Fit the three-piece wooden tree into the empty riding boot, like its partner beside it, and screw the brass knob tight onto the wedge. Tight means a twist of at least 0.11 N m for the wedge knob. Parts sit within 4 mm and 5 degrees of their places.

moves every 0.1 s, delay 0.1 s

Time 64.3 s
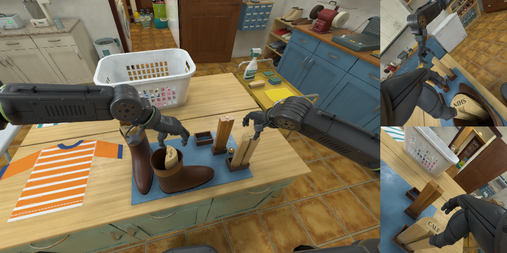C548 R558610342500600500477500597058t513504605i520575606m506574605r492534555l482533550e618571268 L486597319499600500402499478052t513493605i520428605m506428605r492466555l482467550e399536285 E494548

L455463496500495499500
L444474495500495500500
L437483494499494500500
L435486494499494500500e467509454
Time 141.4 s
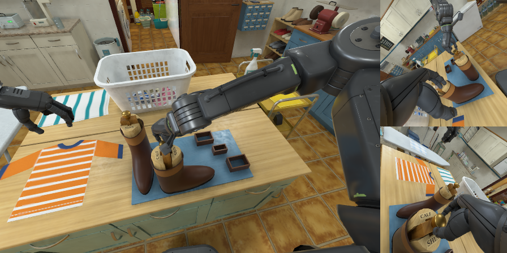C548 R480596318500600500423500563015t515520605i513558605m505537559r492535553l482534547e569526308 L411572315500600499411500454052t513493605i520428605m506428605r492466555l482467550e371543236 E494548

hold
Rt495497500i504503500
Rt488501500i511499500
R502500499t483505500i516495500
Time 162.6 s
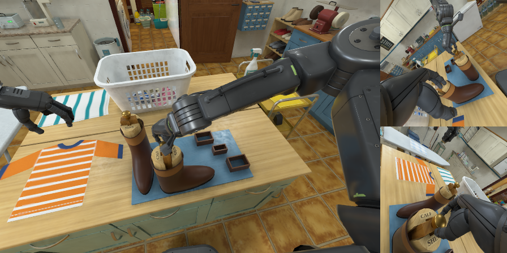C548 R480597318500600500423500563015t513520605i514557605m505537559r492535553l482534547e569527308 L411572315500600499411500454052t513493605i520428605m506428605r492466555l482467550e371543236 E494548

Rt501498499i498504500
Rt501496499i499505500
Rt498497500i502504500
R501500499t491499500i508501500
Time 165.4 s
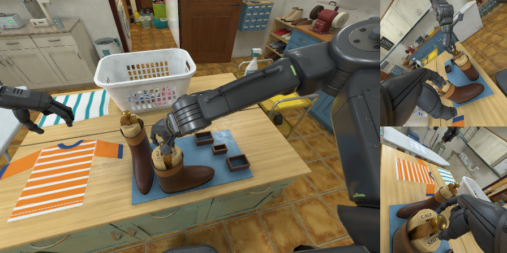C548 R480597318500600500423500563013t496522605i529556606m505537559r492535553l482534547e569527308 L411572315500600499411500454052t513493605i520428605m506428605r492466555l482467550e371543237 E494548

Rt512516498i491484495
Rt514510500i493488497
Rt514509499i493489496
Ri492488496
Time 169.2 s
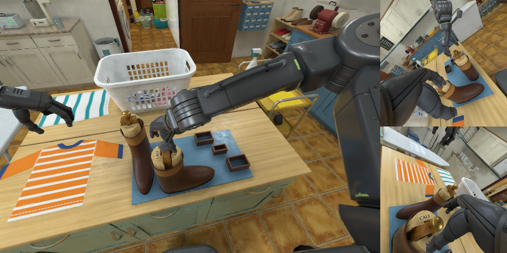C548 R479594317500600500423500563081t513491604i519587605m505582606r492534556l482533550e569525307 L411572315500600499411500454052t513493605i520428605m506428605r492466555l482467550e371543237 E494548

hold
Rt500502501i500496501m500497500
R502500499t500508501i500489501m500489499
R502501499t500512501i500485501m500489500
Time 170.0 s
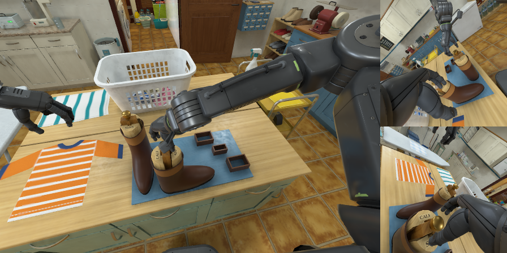C548 R480595317500600500423500563052t513504605i520568605m505568605r492534556l482533550e569525308 L411572315500600499411500454052t513493605i520428605m506428605r492466555l482467550e371543237 E494548

R502503498t500507499i500497500m500496500
R502503498t500510500i500498500
Rt500506500i500495500m500495499r500500499
R501502499t500501500i500499500m500499500r499500500
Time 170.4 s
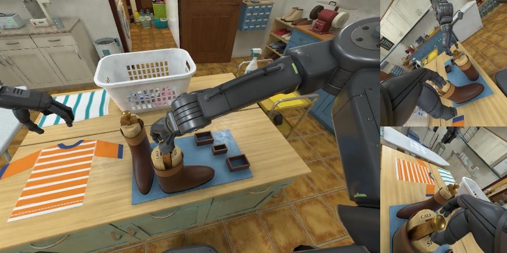C548 R480596317500600500423500563039t513512605i520564605m505564605r492534555l482533550e569526308 L411572315500600499411500454052t513493605i520428605m506428605r492466555l482467550e371543237 E494548

R501502499t500502500i500499500m500499500
R501503499i500502500m500501500
R502503499m500501500
R502503499
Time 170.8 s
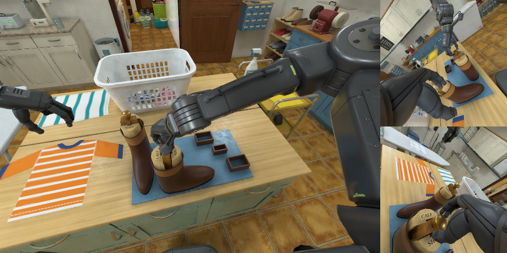C548 R480597317500600500423500563038t513514605i520564605m505563605r491534555l482533550e569527308 L411572315500600499411500454052t513493605i520428605m506428605r492466555l482467550e371543237 E494548

hold
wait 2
Rt500502500i500499500
Rt500509499i500496500m500496500r500500499l501500499
Rt500502500i500499500m500499500r501500500l501500500
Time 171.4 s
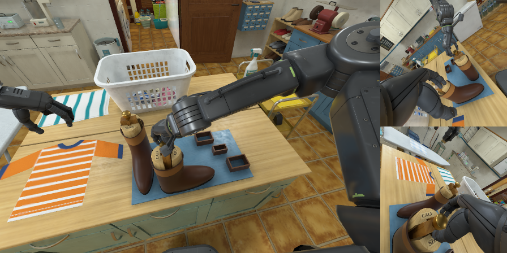C548 R480598317500600500423500563036t513515605i520564605m505564605r491534555l482533550e569527308 L411572315500600499411500454052t513493605i520428605m506428605r492466555l482467550e371543237 E494548

Rt500509498i500495499m500495499r500500499l501500499
Rt501515497i499492499m500492498r500500497l500500498
Rt502525492i499487497m500488496l500500498
Rt503528489i499486496m499487495l501500498
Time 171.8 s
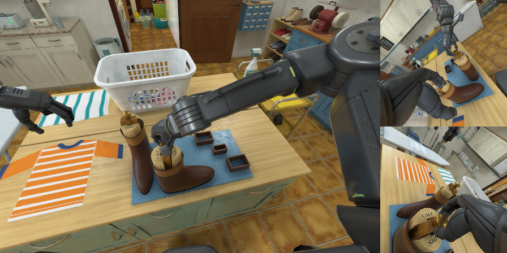C548 R480598317500600500423500563026t513521604i520560605m505559604r491534553l482533548e569528308 L411572315500600499411500454052t513493605i520428605m506428605r492466555l482467550e371543237 E494548

Rr500500498l501501498
R501499499500501500500t503528489i498484496m500486495r500500498
R501499499500505500500r500500498l500500498
R501499499500508500500r500500498l500500498
R501500499500510500500
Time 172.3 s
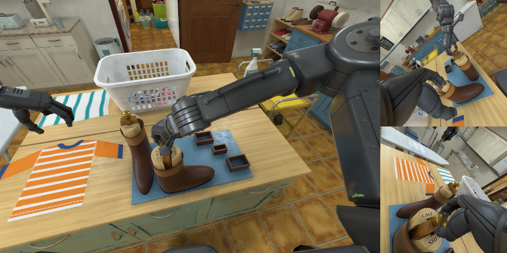C548 R480597317500600500426500567024t512522604i520559605m506558604r492534550l482533545e569528308 L411572315500600499411500454052t513493605i520428605m506428605r492466555l482467550e371543237 E494548

R501500499500510500500t505528488r500501498l500501498
R501500499500510500500
R501500499500510500500e492498501
R501500499500509500500
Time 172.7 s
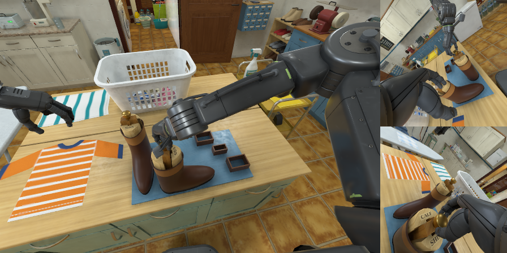C548 R480597317500600500434500575024t509522604i521558605m506559605r492535548l482534543e567528309 L411572315500600499411500454052t513493605i520428605m506428605r492466555l482467550e371543237 E494548

R501500499500508500500t508529489r500501499l500501499
R502500500500508500500
R502500499500508500500t511529488m498486495
R502500499500506500500
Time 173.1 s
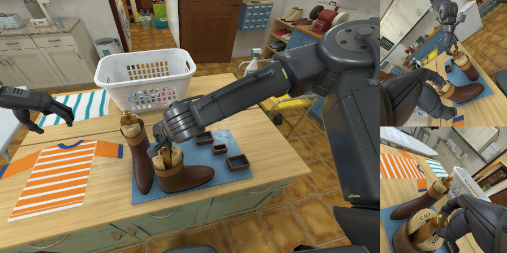C548 R480597317500600500442500581023t508522604i521557605m506558605r492536547l482535542e565527309 L411572315500600499411500454052t513493605i520428605m506428605r492466555l482467550e371543237 E494548

R501500499500504500500
R501500499500503500500
R502499499500500500500t513529488
hold
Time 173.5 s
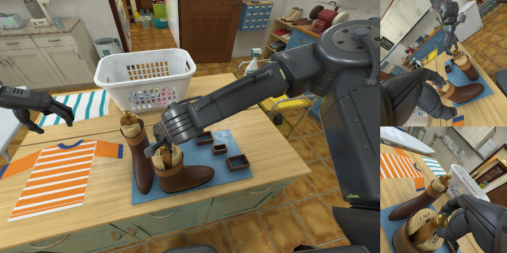C548 R480597317500600500444500583023t508522604i521557605m505558605r492536547l482535542e564527309 L412572315500600499411500454052t513493605i520428605m506428605r492466555l482467550e371543237 E494548

hold
R501500499t514529488
hold
Rt512524491i497488496m500489496
Rt504510498i499495499m500496499
Rt499500500i500501500m500501500
Rt500499500i500501500m500501500
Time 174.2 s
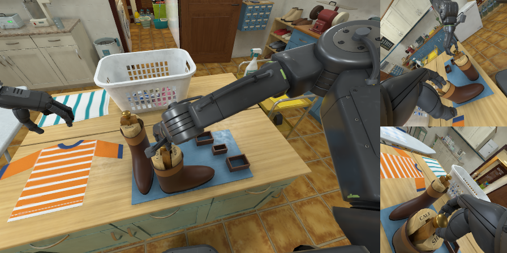C548 R480597317500600500443500582026t508520604i521559605m505559605r492536547l482535542e564527309 L411572315500600499411500454052t513493605i520428605m506428605r492466555l482467550e371543237 E494548

Rt500499500i500502500m500502500
Rt501498500i500502500m500502500
Rt501495500i500505500m500505500r500500501l500500501
Rt503488500i499510500m500510500l500499503
Rt503488500i499511500m500512500r500499505l501497503
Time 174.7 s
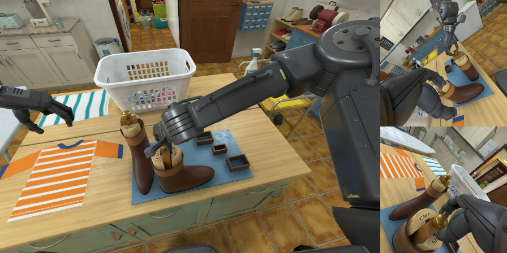C548 R480598317500600500443500582038t509514604i521565605m505565605r492536548l482535543e564527309 L411572315500600499411500454052t513493605i520428605m506428605r492466555l482467550e371543237 E494548

Rt503492500m500507500r500499503l500499503
hold
R502499499r500500502l500500502
Rt501500500
hold
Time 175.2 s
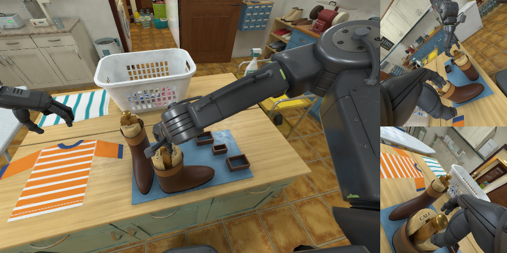C548 R480597317500600500443500583053t512507604i520572605m505572605r492535553l482533548e564527309 L411572315500600499411500454052t513493605i520428605m506428605r492466555l482467550e371543237 E494548

Rr500500502l500500501
Rl500500501
Rl500500501
Rr500500501l501500501
R501498499l501500501
R501493499r500499501l500500501
R501486499l500500501
R502477497
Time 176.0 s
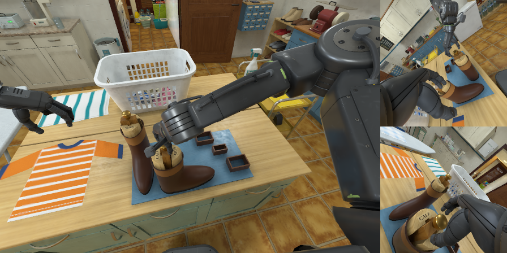C548 R480596317500600500443500582053t512507604i520572605m505572605r492534555l482533549e565526309 L411572315500600499411500454052t513493605i520428605m506428605r492466555l482467550e371543236 E494548

R504470495
R509464488e511477489
R515462480e516475486
R519463474e519475484
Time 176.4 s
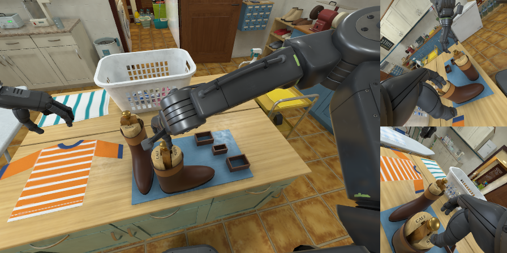C548 R481586315500600500443500583053t512507604i520572605m505572605r492534555l482533550e569519305 L412572315500600499411500454052t513493605i520428605m506428605r492466555l482467550e371543236 E494548

R520465472e520478483
R517472476
R513479482
R508488490
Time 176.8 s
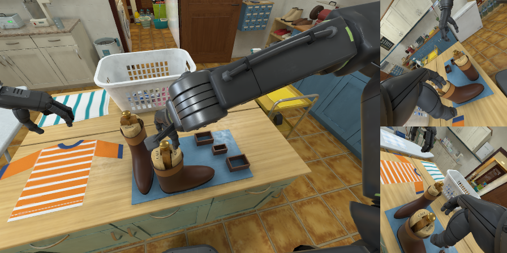C548 R487574307499600500443500582053t512507604i520572605m505572605r492534555l482533550e574512300 L411572315500600499411500454052t513493605i520428605m506428605r492466555l482467550e371543237 E494548

hold
hold
R501499499
hold
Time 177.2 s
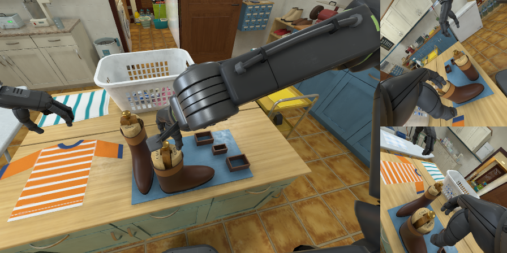C548 R488572305500600500443500582053t512507604i520572605m505572605r492534555l482533550e575512299 L411572315500600499411500454052t513493605i520428605m506428605r492466555l482467550e371543237 E494548

hold
hold
hold
hold
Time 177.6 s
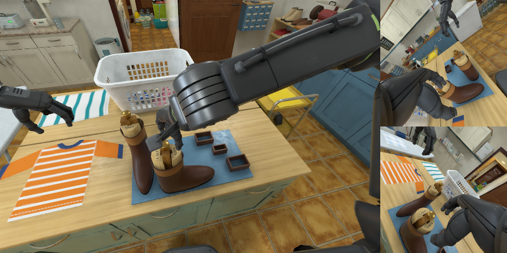C548 R488572305500600500443500582053t512507604i520572605m505572605r492534555l482533550e575512299 L411572315500600499411500454052t513493605i520428605m506428605r492466555l482467550e371543237 E494548

hold
hold
hold
hold
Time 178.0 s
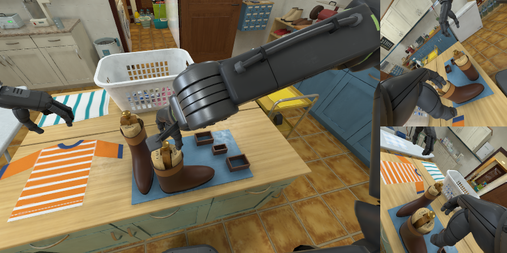C548 R488572305500600500443500582053t512507604i520572605m505572605r492534555l482533550e575512299 L411572315500600499411500454052t513493605i520428605m506428605r492466555l482467550e371543237 E494548

done
